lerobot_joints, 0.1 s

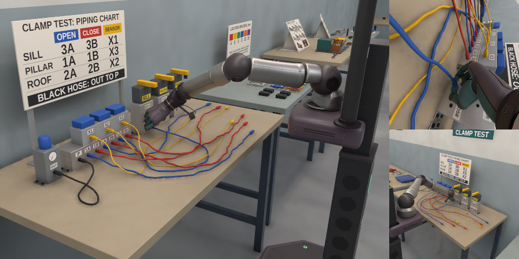R joints -39 81 -57 70 -53 -53 22, 753 182 29, 67 -13 -73, 9 99 -10, 3, tips 15 34 106, 18 58 108, 6 45 62, -10 43 55, -22 42 51. Torso joints 743. Base. Camera -214 1517 671, 45 -82 -37, -87 -49 2
{"j1.pos": -39.0, "j2.pos": 80.9, "j3.pos": -56.6, "j4.pos": 70.3, "j5.pos": -53.1, "j6.pos": -53.0, "j7.pos": 21.6, "grip.pos": 3, "thumb_x.pos": 15.4, "thumb_y.pos": 33.8, "thumb_z.pos": 106.3, "index_x.pos": 18.3, "index_y.pos": 58.4, "index_z.pos": 107.9, "middle_x.pos": 6.3, "middle_y.pos": 45.4, "middle_z.pos": 62.2, "ring_x.pos": -10.1, "ring_y.pos": 43.5, "ring_z.pos": 55.4, "little_x.pos": -21.8, "little_y.pos": 42.4, "little_z.pos": 50.6, "t1.pos": 743.2, "forward.pos": 0.0, "left.pos": 0.0, "turn_left.pos": 0.0}

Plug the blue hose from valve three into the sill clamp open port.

{"j1.pos": -38.7, "j2.pos": 80.9, "j3.pos": -56.7, "j4.pos": 69.9, "j5.pos": -53.3, "j6.pos": -52.9, "j7.pos": 21.8, "grip.pos": 0, "thumb_x.pos": 16.4, "thumb_y.pos": 46.8, "thumb_z.pos": 100.3, "index_x.pos": 21.3, "index_y.pos": 45.4, "index_z.pos": 99.9, "middle_x.pos": 6.3, "middle_y.pos": 45.4, "middle_z.pos": 62.1, "ring_x.pos": -10.2, "ring_y.pos": 43.6, "ring_z.pos": 55.2, "little_x.pos": -21.5, "little_y.pos": 42.4, "little_z.pos": 49.9, "t1.pos": 743.2, "forward.pos": 0.0, "left.pos": 0.0, "turn_left.pos": 0.0}
